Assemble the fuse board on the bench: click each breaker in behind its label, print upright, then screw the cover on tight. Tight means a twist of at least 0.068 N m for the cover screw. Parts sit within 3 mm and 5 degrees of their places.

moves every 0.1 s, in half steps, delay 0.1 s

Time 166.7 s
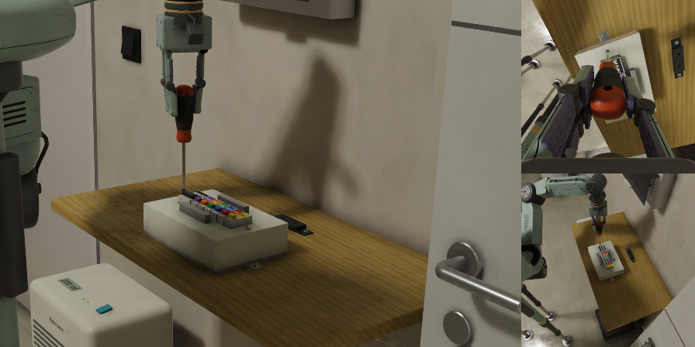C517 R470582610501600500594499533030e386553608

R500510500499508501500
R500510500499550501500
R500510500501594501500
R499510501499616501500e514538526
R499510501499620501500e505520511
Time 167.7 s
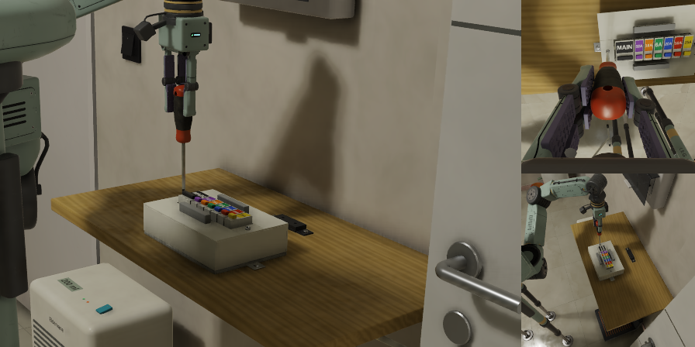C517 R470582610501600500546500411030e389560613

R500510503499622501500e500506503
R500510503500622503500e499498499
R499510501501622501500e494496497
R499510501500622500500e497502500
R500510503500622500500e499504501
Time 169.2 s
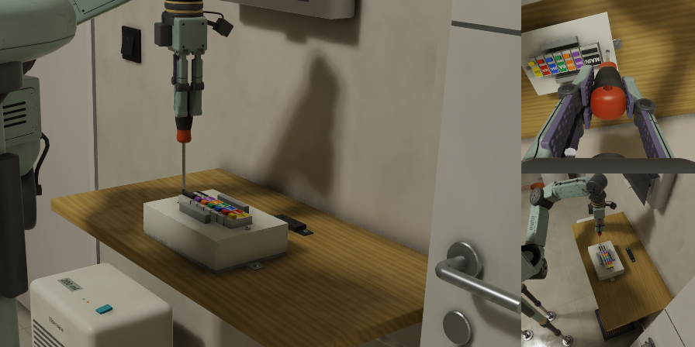C517 R470582611501600500464500593030e391564615

R500494500499444501500e486466480
R500494500499400501500e477446467
R499498501500382500500e473438457
R499500501501382499500e480458467
R497500500500380500500e492482486
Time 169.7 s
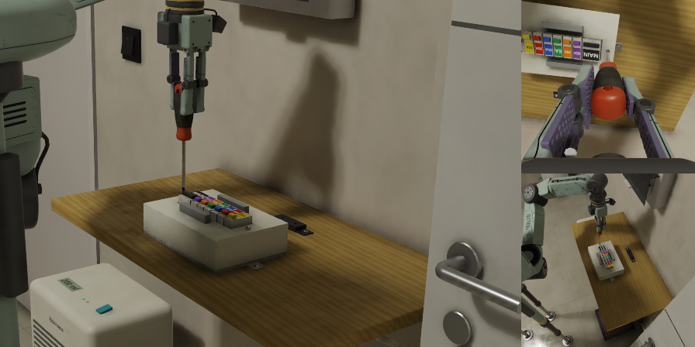C517 R470581611500600500422500562030e387554608

R499500499500378500500e497496497
R500500500500378500500e499494496
R499500499500378500500e499496496
R499498499500378500500e500500500
R500500500500378500500e501502501
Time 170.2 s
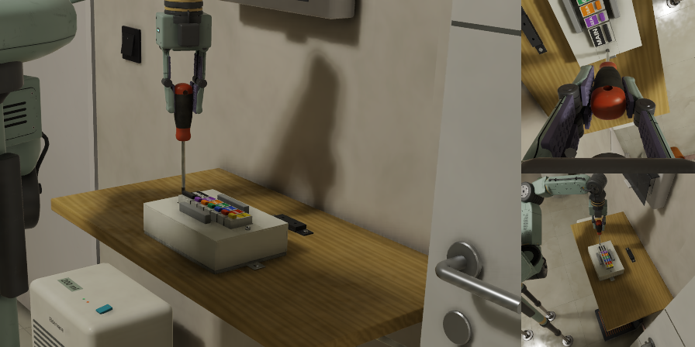C517 R470581611500600500409500458030e385551606

R501500499500378500500e501502501
R501500499500378500500e500500500
R500498500500378500500e500498500
R500500500500378500500e500500500
R501500499500380500500e501502501
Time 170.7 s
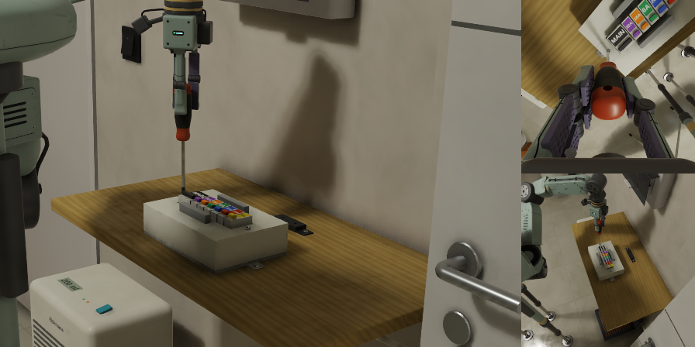C517 R470581611500600500500500400030e385551606

R501500499500380500500e503504503
R500500500499378499500e501504504
R500500500499376499500e499498499
R500500500500378500500e500500500
R501500499500380500500e504506504
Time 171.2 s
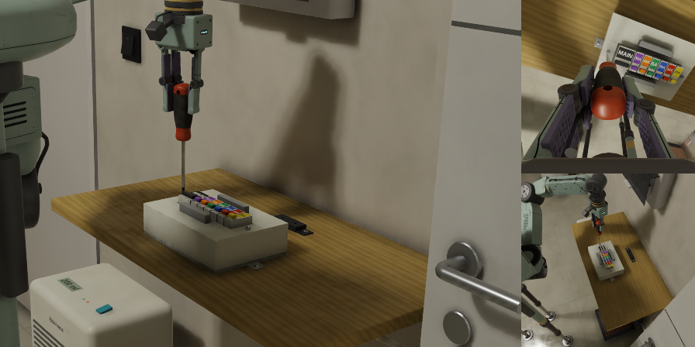C517 R470581611500600500589500455030e385551606

R501508501500400500500e500504503
R501516501500428500500e500514508
R499512501500458500500e501516510
R500510500
hold
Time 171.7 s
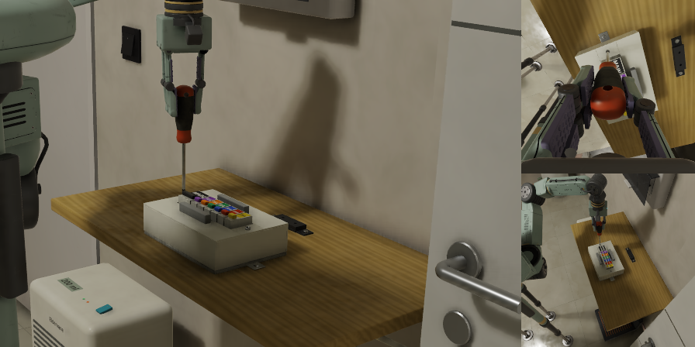C517 R470582610501600500595499532030e386553608

hold
R499510501499550501500
R499510501499598501500
R499510501499618501500e515540527
R499510501499620501500e501510507
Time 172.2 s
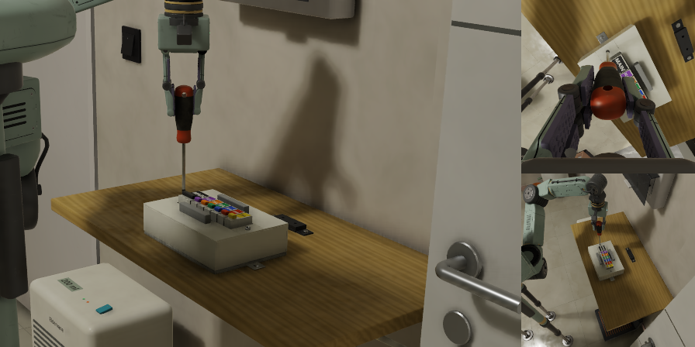C517 R470582610501600500600499499030e388559612

R497510500501620501500e498508504
R499510501501622501500e500508503
R499510501500622503500e499500499
R499510501500620503500e497500500
R499510501501620501500e497502500
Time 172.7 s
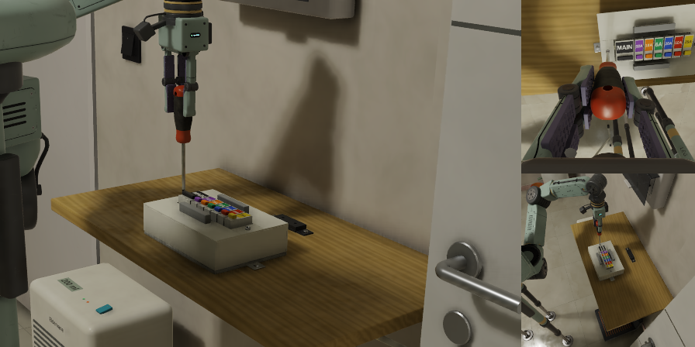C517 R470582610501600500545500411030e388560613

R499510501501622501500e501508504
R500510503500620503500e500506503
R500510503500622503500e496498498
R500510503501620501500e497502500
R499510501501622501500e499504501
